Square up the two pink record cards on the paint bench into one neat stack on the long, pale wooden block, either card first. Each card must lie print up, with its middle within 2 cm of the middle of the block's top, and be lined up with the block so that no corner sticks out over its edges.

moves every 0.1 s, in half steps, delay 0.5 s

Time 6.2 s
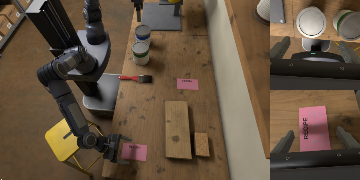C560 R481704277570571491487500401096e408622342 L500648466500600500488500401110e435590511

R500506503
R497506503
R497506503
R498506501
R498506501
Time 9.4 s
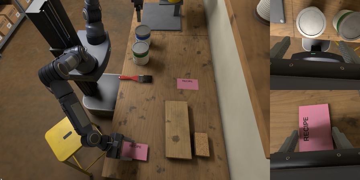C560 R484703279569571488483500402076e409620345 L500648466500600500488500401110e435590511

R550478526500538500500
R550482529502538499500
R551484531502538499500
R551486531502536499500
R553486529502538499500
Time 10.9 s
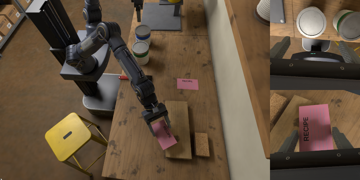C560 R524688299528571435407504464076e469625401 L500648466500600500488500401110e435590511

R535516523500528497500
R522518518499518498500
R513520513500508500500
R506512508
hold
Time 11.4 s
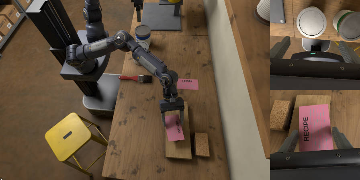C560 R538690307505571429400504498076e478647401 L500648466500600500488500401110e435590511

hold
hold
R498498501
R497502500
R496504498
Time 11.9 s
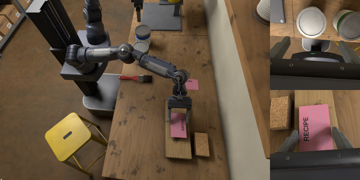C560 R543695310497571429401505510076e479655394 L500648466500600500488500401110e435590511

R496506498
R497506500
R496506501
R496504501
R497504500
R498506501
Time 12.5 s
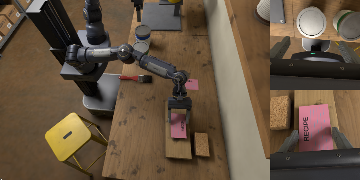C560 R543696309497571429401505510076e479655394 L500648466500600500488500401110e435590511

R497508503
R497506503
R497506503
R497498503
hold
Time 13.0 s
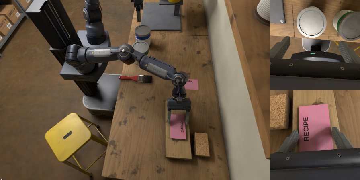C560 R543698309497571429401505509076e480656394 L500648466500600500488500401110e435590511

R497498500
hold
hold
hold
R498498501499500498505
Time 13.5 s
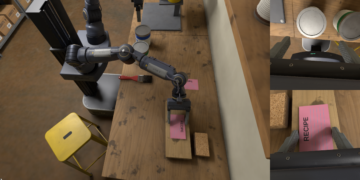C560 R543699309497571429401505509076e480656395 L500648466500600500488500401110e435590511

R498496501
hold
hold
hold
hold
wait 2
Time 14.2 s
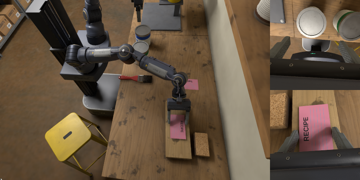C560 R543699309497570429401505509081e480656395 L500648466500600500488500401110e435590511

hold
R496498501
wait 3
R500486510500498500515
R504474520500492500500
R508472532500482500500
R512478542501472502500
R515482550500466503500
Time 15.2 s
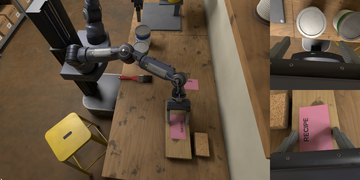C560 R543699309497570429401506509081e480656395 L500648466500600500488500401110e435590511

R515484553498464501500
R516488554500464500500
R517490556500464500500
R517494556498464501500
R519494557500462503500
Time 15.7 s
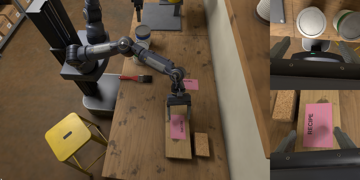C560 R546693317508571430400505493096e479646408 L500648466500600500488500401110e435590511

R517494556501464502500
R516498554500464500500
R516500557500464500500
R516500557500464500500
R516502557498464501500
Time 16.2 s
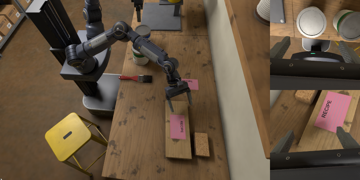C560 R551691331531570436409503459096e473633419 L500648466500600500488500401110e435590511

R516506557498464501500
R516508557501464502500
R515510555501464502500
R513512557500462500500
R513516557500462500500
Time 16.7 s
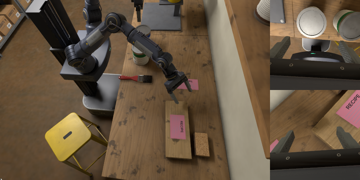C560 R556691347550571450428503431096e466622419 L500648466500600500488500401110e435590511

R513518554500464500500
R509524549498466501500
R507526541500468500500
R505528532500472500500
R502526519500482500500
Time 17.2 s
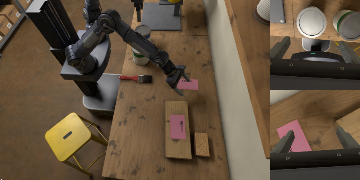C560 R561695362564571470457501410096e461615408 L500648466500600500488500401110e435590511

R500524510500490500500
R499516506
hold
hold
hold
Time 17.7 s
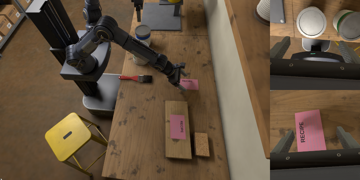C560 R564702373569571489484500401096e460616394 L500648466500600500488500401110e435590511

R498498501
R501500504
R501504507
R502504509
R502504509
R502504509
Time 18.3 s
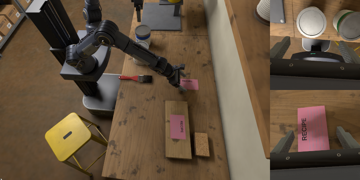C560 R565705374570571491487500401096e461617393 L500648466500600500488500401110e435590511

R501504504
R500504503
R498504501
R498506501
R497506500
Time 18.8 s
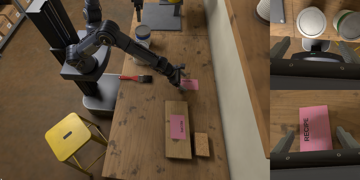C560 R566706376570571491487500401096e462618394 L500648466500600500488500401110e435590511

R497506500
R498498501
hold
hold
hold
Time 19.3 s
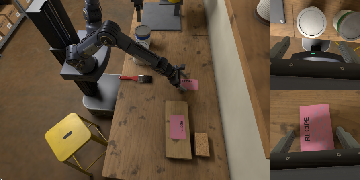C560 R566708376570571491487500401096e463619394 L500648466500600500488500401110e435590511

hold
hold
R497498500500500500484
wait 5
R498498501502498499495
hold
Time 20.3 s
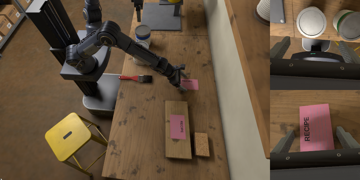C560 R566708376570571491487500401095e463619394 L500648466500600500488500401110e435590511

hold
hold
R496482498500504500500
R496466493500510500500
R494458484500518500500
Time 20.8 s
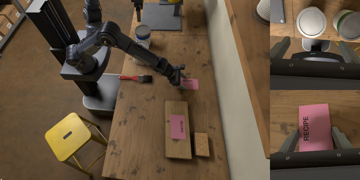C560 R566708376570571491487500401076e463619393 L500648466500600500488500401110e435590511

R490458472500526500500
R487460462500532500500
R485464453500538500500
R484470449499538498500
R484472446499536498500
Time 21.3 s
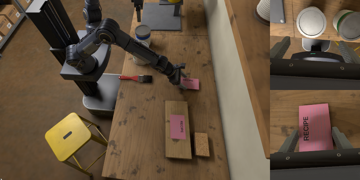C560 R565702374569571486480501402076e462616399 L500648466500600500488500401110e435590511

R483476442500538500500
R480480441500538500500
R480484444499536498500
R479486443499536498500
R479490443500536500500
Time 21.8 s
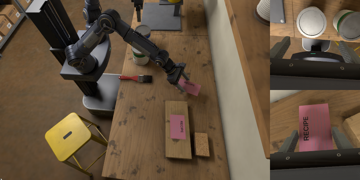C560 R561693361561571465449501414076e463617415 L500648466500600500488500401110e435590511

R477492441500538500500
R477494441499538498500
R477494441499538498500
R477496441502536499500
R477498441502536499500
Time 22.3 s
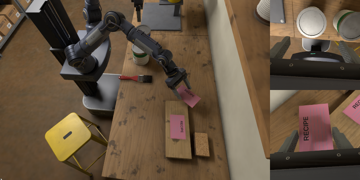C560 R556690345546571446423502437076e469625421 L500648466500600500488500401110e435590511

R476502442499536498500
R475504445499536498500
R475506445500536500500
R477508444500536500500
R481512451499532498500
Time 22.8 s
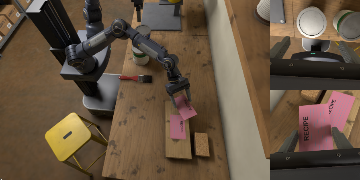C560 R550689329524571434405503468076e475636416 L500648466500600500488500401110e435590511

R484514461499528498500
R487516475500518500500
R489520483500508500500
R494512492
hold
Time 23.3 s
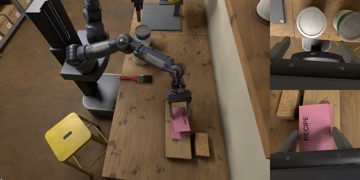C560 R544691314502570429400503501076e479649401 L500648466500600500488500401110e435590511

hold
hold
R497500503
R498502501
R498506501
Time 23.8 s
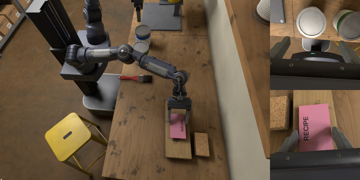C560 R543695310495570429401503510076e479654393 L500648466500600500488500401110e435590511

R497508500
R496508501
R497506503
R497504503
R497504500
R498506501
R497506503
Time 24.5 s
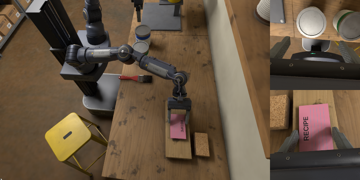C560 R543697309496570429401503510076e479655394 L500648466500600500488500401110e435590511

R497506503
R498496501
hold
hold
hold
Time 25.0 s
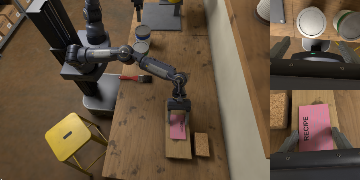C560 R543699309495570429401503510076e479656394 L500648466500600500488500401110e435590511

hold
hold
R497498503500500500505
hold
R496496501
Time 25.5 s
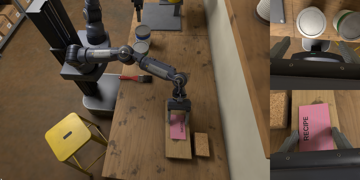C560 R543699309495570429401503510076e479656393 L500648466500600500488500401110e435590511

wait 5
R494484505500500500515
R489466512
R479450522
R470444533
R461440540
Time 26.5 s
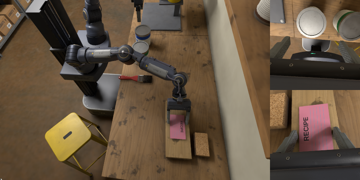C560 R543698309495570429401503510081e479656394 L500648466500600500488500401110e435590511

R457436543
R461442540
R468450534
R479462522
R486470511
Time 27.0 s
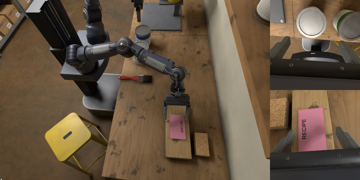C560 R538688315496571429401503509096e478643406 L500648466500600500488500401110e435590511

R491484505
hold
hold
hold
hold
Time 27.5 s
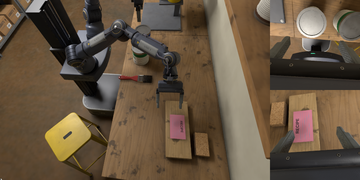C560 R530675323496571429400503509096e473633416 L500648466500600500488500401110e435590511

hold
hold
hold
hold
hold
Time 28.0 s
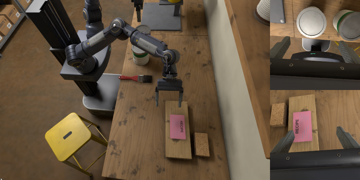C560 R530674323495571429401503510096e473632416 L500648466500600500488500401110e435590511

hold
hold
hold
hold
hold
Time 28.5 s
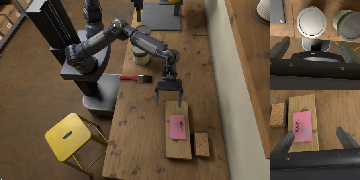C560 R530674323495571429401503510096e473632416 L500648466500600500488500401110e435590511

done
